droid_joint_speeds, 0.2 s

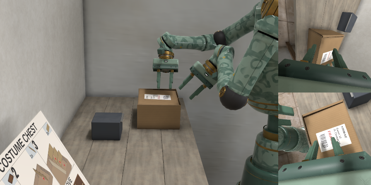R joints 54 26 -58 83 105 -92 -29, 486 -64 930, -8 50 -86, 99 16 0, 40. L joints 27 7 -70 115 36 -143 42, 373 20 935, 66 17 -73, 71 19 68, 50. Torso joints 398. Base. Camera 117 1568 1345, 27 -93 -26, -96 -29 0

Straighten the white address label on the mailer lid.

[0.27, 0.25, 0.06, 0.19, 0.43, -0.30, 0.20, 0.64, 0.00, 0.01, 0.00, 0.00, 0.00, 0.01, 0.00, 0.54, 0.000, 0.000, 0.000, 0.00]
